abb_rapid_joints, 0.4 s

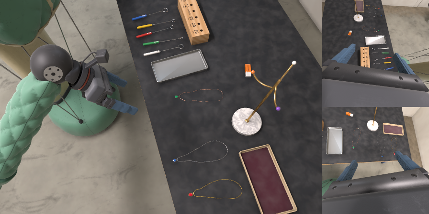R joints 41 53 -24 135 -125 91 5, 676 -265 338, 64 22 -73, 63 -69 35, 110. L joints 32 58 0 123 -77 89 -24, 627 354 419, 29 -69 -66, -94 -34 -5, 110. Torso joints 696. Camera 895 -499 940, -18 36 -92, 93 36 -5
T_ROB_R: MoveAbsJ [40.8,52.5,-23.9,134.8,-124.6,91.5,4.6], vmax, fine, tool0;
T_ROB_R: g_MoveTo 110.0;
T_ROB_L: MoveAbsJ [31.8,57.7,0.2,123.0,-76.9,88.8,-23.7], vmax, fine, tool0;
T_ROB_L: g_MoveTo 110.0;
Set_torso [696.3];

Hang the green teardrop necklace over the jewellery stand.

T_ROB_R: MoveAbsJ [47.4,44.6,-37.4,127.5,-131.1,92.9,-8.3], vmax, fine, tool0;
T_ROB_R: g_MoveTo 84.0;
T_ROB_L: MoveAbsJ [31.7,57.7,0.3,123.1,-76.8,88.8,-23.7], vmax, fine, tool0;
